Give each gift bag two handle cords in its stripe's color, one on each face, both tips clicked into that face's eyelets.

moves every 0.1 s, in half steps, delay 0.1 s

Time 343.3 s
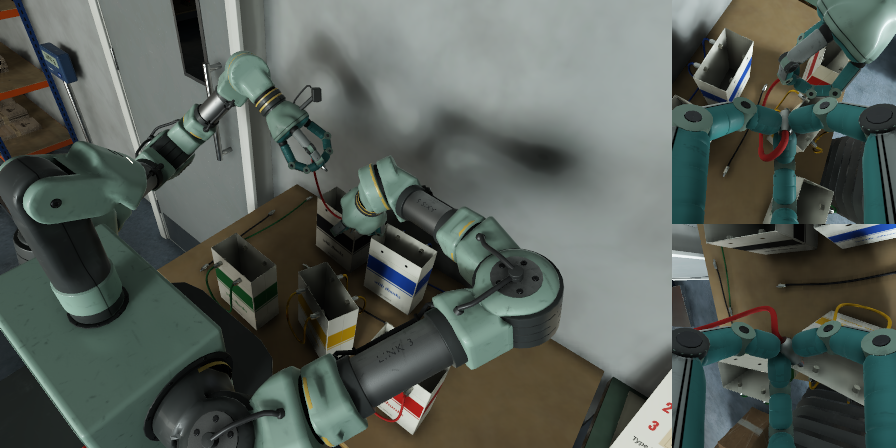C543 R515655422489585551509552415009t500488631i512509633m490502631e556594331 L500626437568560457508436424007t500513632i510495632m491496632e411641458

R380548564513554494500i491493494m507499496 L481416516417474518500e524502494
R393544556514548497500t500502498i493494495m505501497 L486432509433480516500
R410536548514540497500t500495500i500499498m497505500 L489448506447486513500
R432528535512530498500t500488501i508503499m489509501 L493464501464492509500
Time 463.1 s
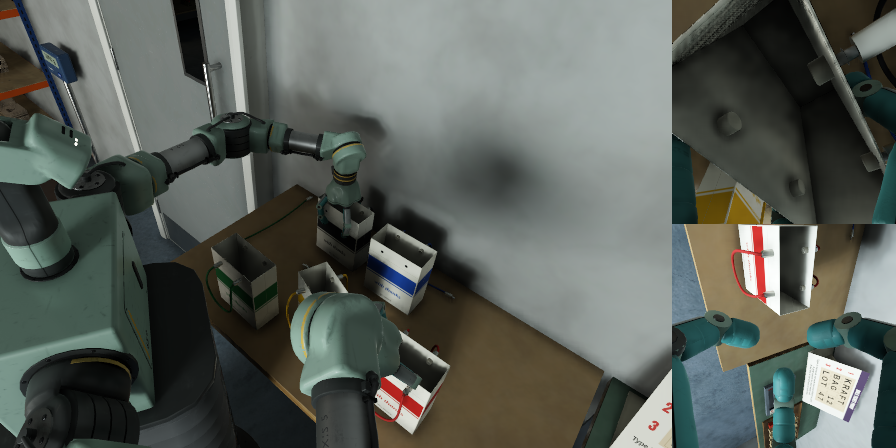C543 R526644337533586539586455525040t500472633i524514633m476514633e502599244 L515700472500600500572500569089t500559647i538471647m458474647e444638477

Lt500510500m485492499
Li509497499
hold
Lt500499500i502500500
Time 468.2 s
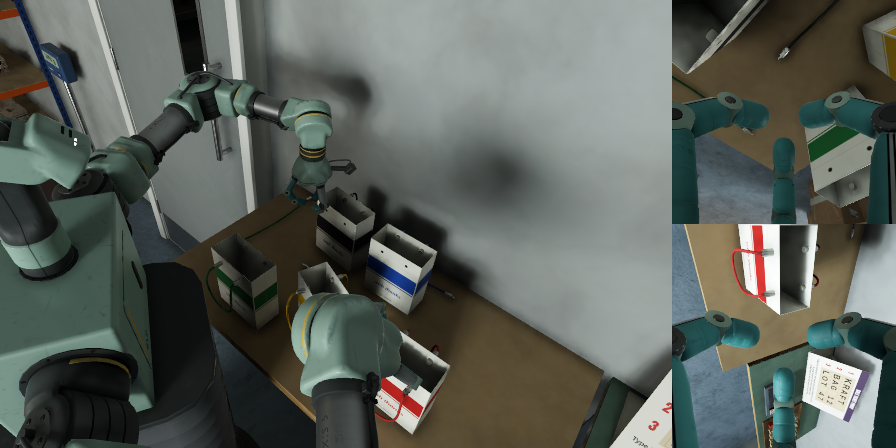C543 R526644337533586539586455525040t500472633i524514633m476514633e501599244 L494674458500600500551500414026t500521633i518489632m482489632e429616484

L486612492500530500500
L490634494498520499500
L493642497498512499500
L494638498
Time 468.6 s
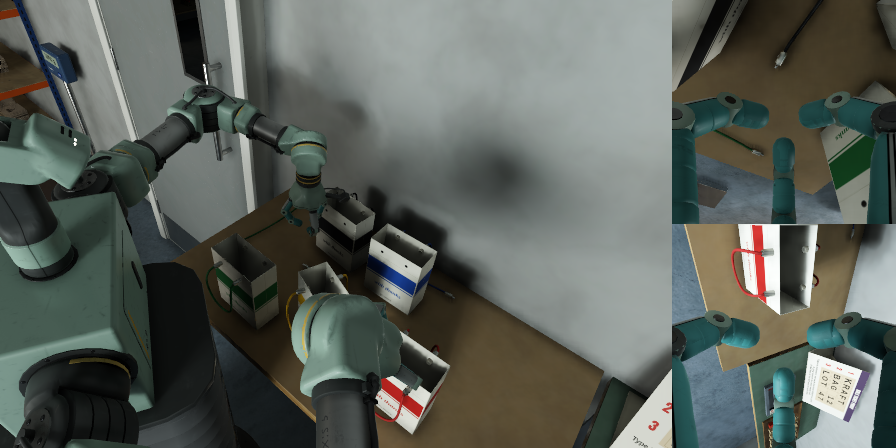C543 R526644337533586539586455525040t500472633i524514633m476514633e501599244 L492694456500600500535500406026t500521633i518489632m482489632e428625485

L496628499
L496604499
L498576499
L498542499
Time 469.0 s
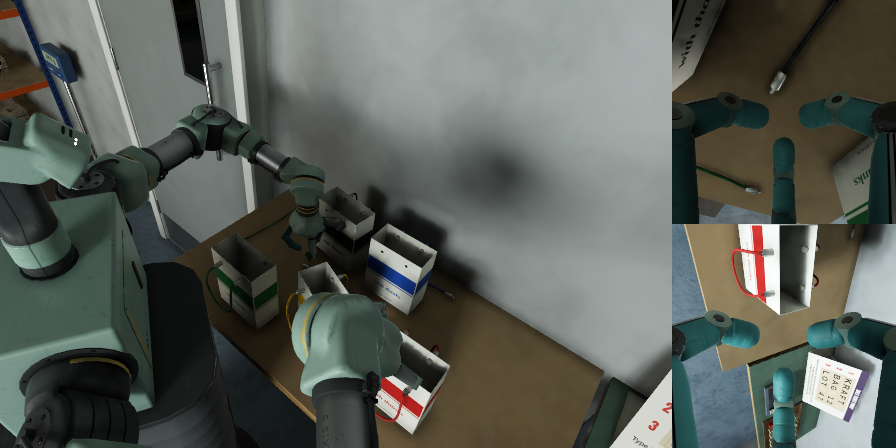C543 R526644337533586539586455526040t500472633i524514633m476514633e501599244 L492715456500600499534500406026t500521633i518489632m482489632e430637484

hold
hold
hold
L498506499
L498518499
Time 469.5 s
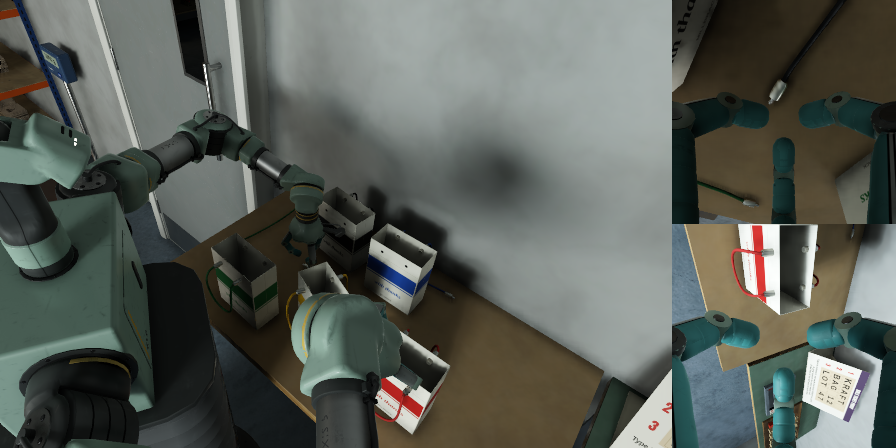C543 R526644337533586539586455525040t500472633i524514633m476514633e501599244 L492719456500600500534500406026t500521633i518489632m482489632e430640484

L500538500500502500500
L499552502
L499558502
L498554499t500495500i497502500m503502500
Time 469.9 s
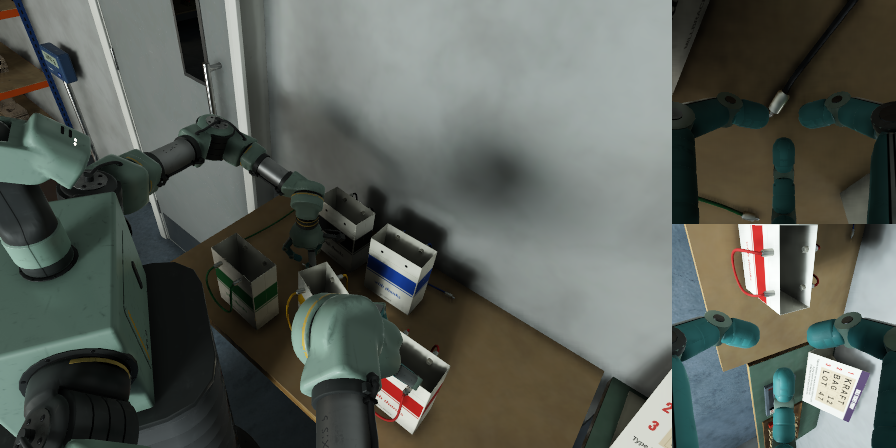C543 R526644337533586539586455525040t500472633i524514633m476514633e501599244 L492726457500600500533500406026t500521633i518489632m482489632e431643483

L498542499t500494500i496502500m504503500
L498528499i496502500
Lt500496500i496502500m504502500
L498504499t500496500i496502500m504502500
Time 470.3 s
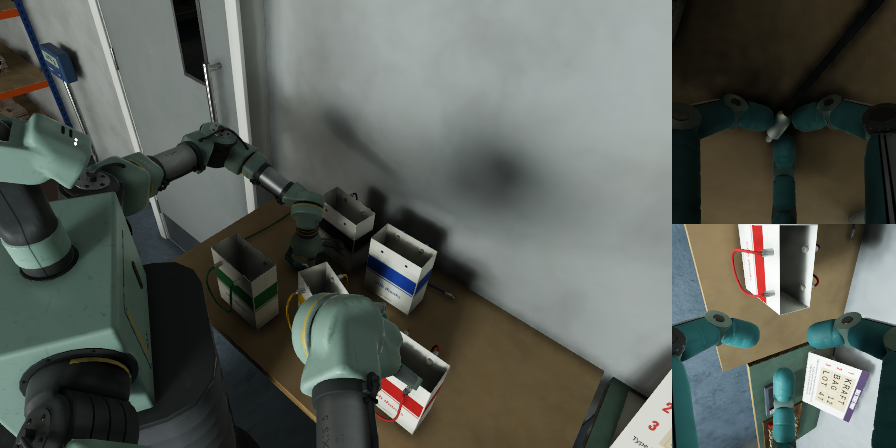C543 R526644337533586539586455525040t500472633i524514633m476514633e501599244 L492734457500600499533500406017t500515633i515491632m485492632e432648482

Lt500501500i500501500m501500500
Lt500500499i497502498m503502498
Lt500498497i495504496m505503496
Lt500496497i493504496m507503496
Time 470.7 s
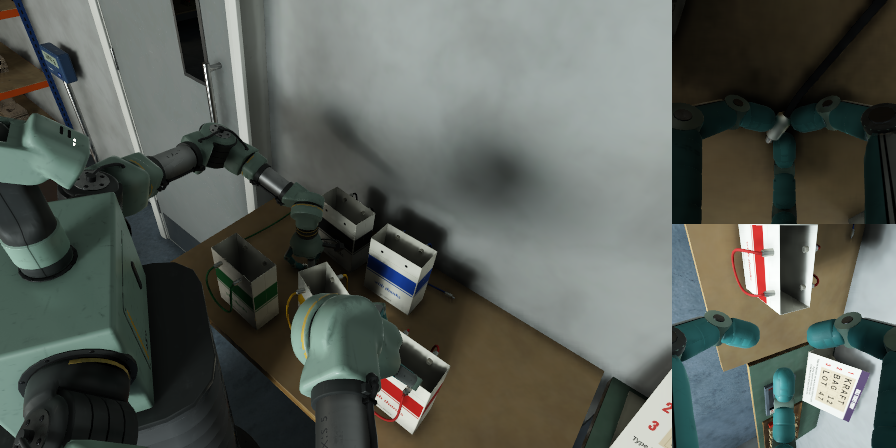C543 R526644337533586539586455525040t500472633i524514633m476514633e501599244 L493734457500600500533500406015t500515632i514492632m487493632e432648482

hold
Lt500496498m506502497
L499490497
L502480494i493504496
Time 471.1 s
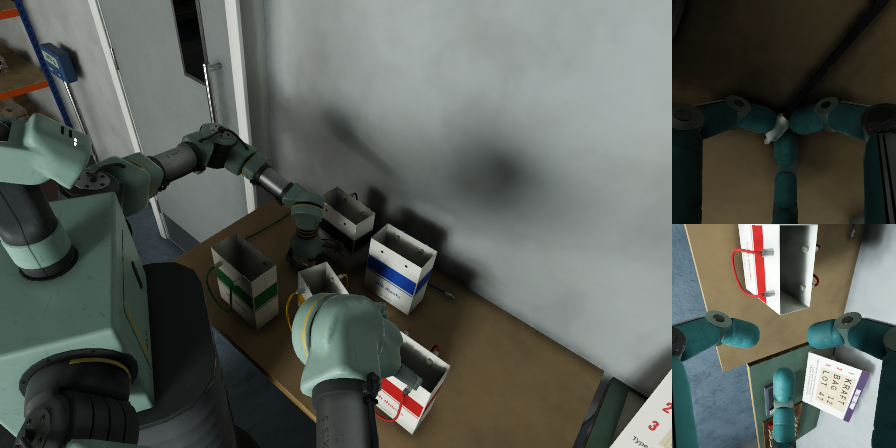C543 R526644337533586539586455526040t500472633i524514633m476514633e501599244 L493734457500600500533500406011t500513631i513492631m489496630e432649482

L511456489t500496498
L520430482
L531404471501500498500
L541388463i492505496m505501498
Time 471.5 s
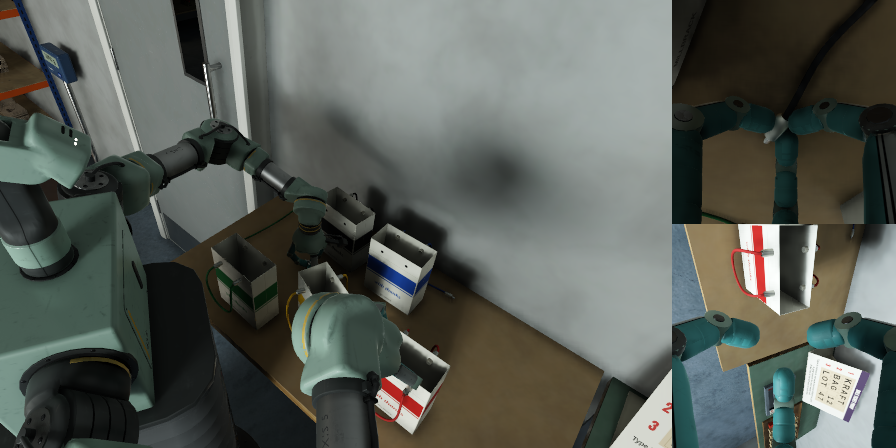C543 R526644337533586539586455526040t500472633i524514633m476514633e501599244 L495726455500600500533500406010t500512631i513491632m489496630e433646482

L548382455501500498500
L556382451501500498500
L563388446
L570396440500500496500
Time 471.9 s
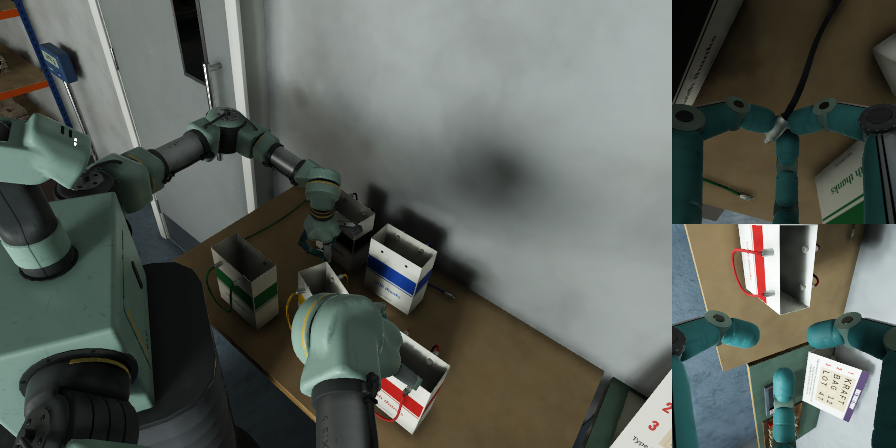C543 R526644337533586539586455525040t500472633i524514633m476514633e501599244 L504707447502600500533500406010t500512631i513491632m490497630e440636480

L576404436500500496500
L580412431500500494500
L583420428502500494500
L586426425501500492500
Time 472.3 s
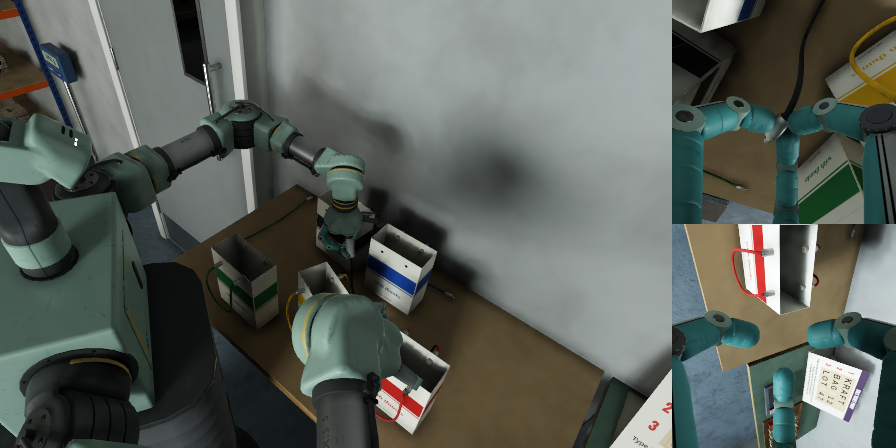C543 R526644337533586539586455525040t500472633i524514633m476514633e501599244 L517691436504600500533499406010t500512631i513491633m490497630e452627472

L590434422501500492500
L591440423501500492500
L582438430502500490500
L567432441501500487500
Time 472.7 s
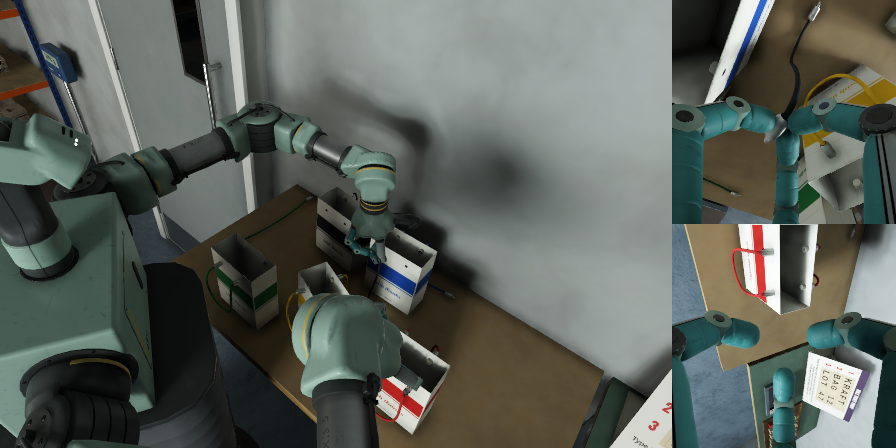C543 R526644337533586539586455525040t500472633i524514633m476514633e501599244 L534680423508600501533498406010t500512631i513491633m490497630e465620459

L545414458500500485500
L522400472498500484500
L501386481495496485500e491452494
L487382480489494485500
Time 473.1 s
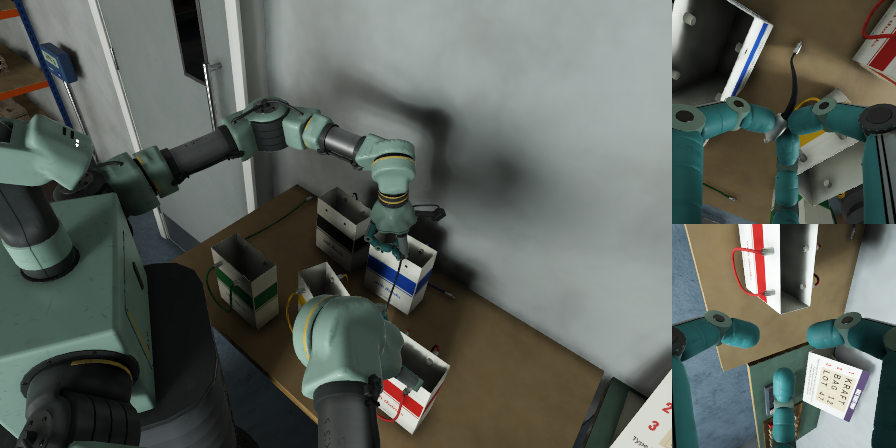C543 R526644337533586539586455525040t500472633i524514633m476514633e501599244 L542665415516599501533495406010t500512631i513491633m490497630e471613450

R496498505 L477378471481490488500
R497500512498498499500 L471378460474488490500
R497508529497496497500 L464376451466484493500
R496514548495492496500 L460378443461482495500
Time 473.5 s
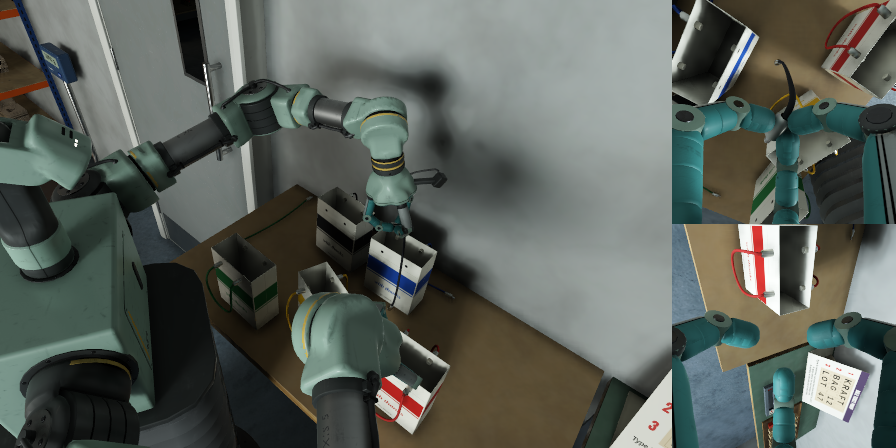C543 R526644338533586539585455526040t500472633i524514633m476514633e502599244 L539644409524597491538482409010t500512631i513491633m490497630e467604452

R494524573492488493500 L457378442458482496500
R492528594490484492500 L457378442458482498500
R492534607489480489500 L457382442459484501500
R492534611489480489500 L459390442458484503500
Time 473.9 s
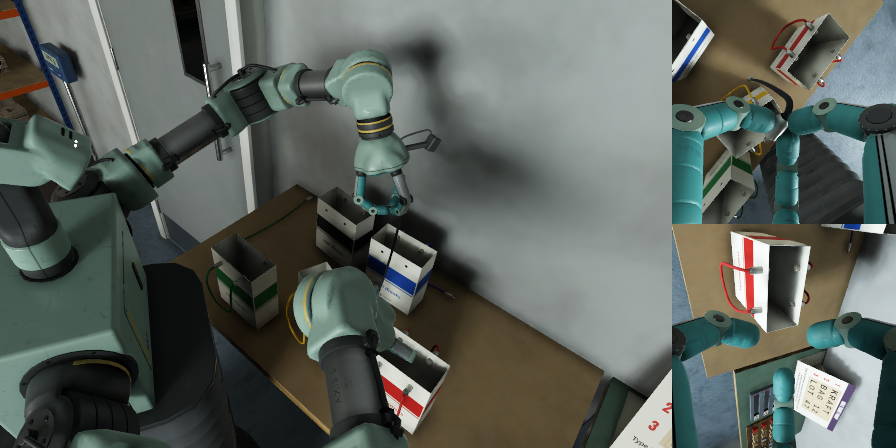C543 R526649350534586537581453534040t500472633i524514633m476514633e508596256 L532624398528592471547461421010t500512631i513491633m490497630e464599454

R493534609491480490500 L463408446462486504500
R492534607491482490500 L467432452468488504500e506508496
R492530594493484491500 L476458464474492505500
R494526579492486493500 L480480475483496506500
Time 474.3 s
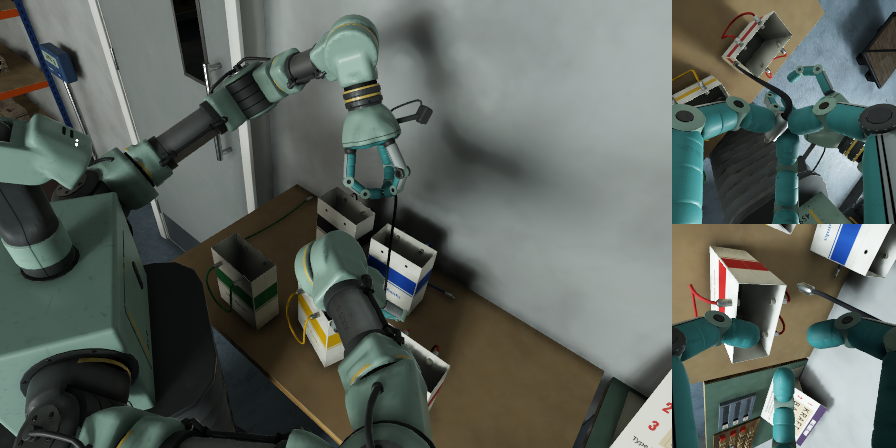C543 R525655369535587536574451546040t500472633i524514633m476514633e516594277 L526608389529584454554446435010t500512631i513491633m490497630e463596453

R495518556495490496500 L488492487490498504500
R497510535497492497500 L492496493495500502500
R496502516
hold
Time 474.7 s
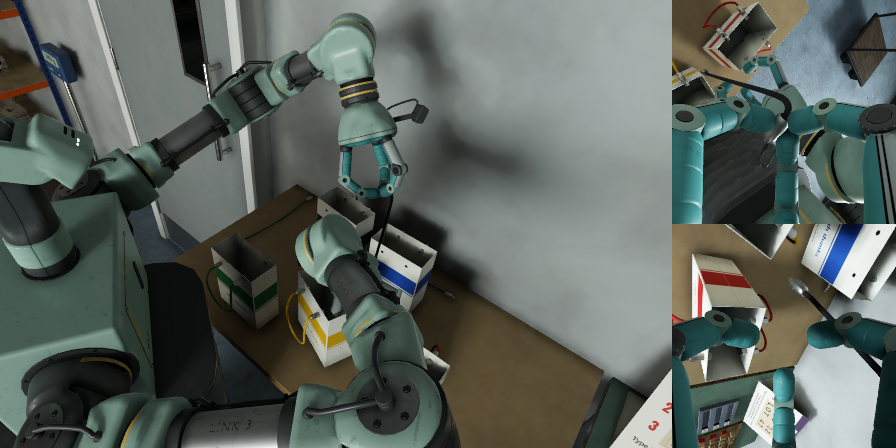C543 R525659379535587535569451552040t500472633i524514633m476514633e518594290 L525607387528582449556443440010t500512631i513491633m490497630e464598453

hold
hold
R498498499
hold
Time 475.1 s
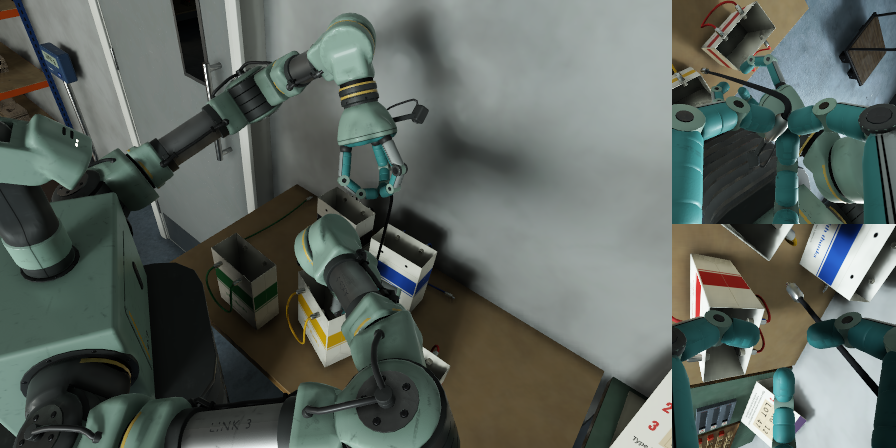C543 R524659379535587536569450553040t500472633i524514633m476514633e518594291 L525607386528581449556443440010t500512631i513491633m490497630e464599453

hold
hold
hold
hold
